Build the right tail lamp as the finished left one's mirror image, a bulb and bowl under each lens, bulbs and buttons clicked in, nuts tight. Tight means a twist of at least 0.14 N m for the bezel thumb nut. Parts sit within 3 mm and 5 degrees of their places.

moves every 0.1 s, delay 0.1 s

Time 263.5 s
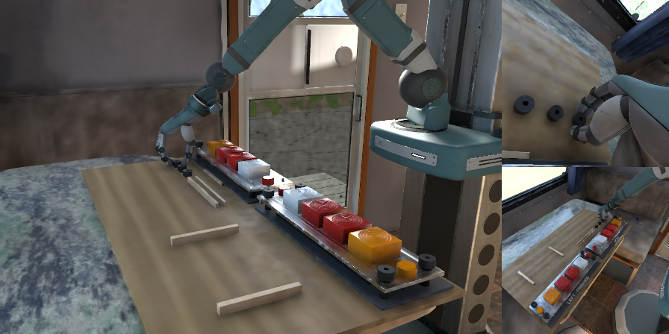C518 R454583531500600500400500498024t515527624i524565625m507566625e550473537

Rt500504500i500495500m500495500
Rt500506500i500495500m500494500
Rt500501500i500499500m500494500
Rt500502500i500498500m500499500
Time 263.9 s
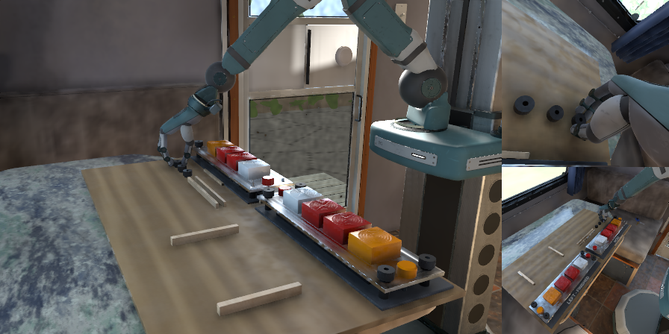C518 R454583531500600500400500498016t515530625i524561626m507560626e550473537

Rt501506498i500497499m500499499
Rt501509498
Rt501507498m499498499
Ri499497499
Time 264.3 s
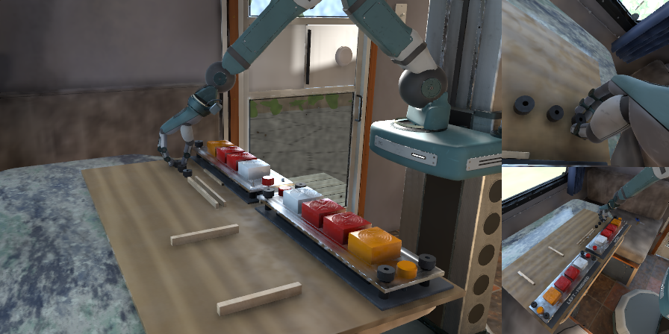C518 R454583531500600500400500498015t515530625i524560626m507560626e550473537

hold
Rt500505499i499496499
hold
hold
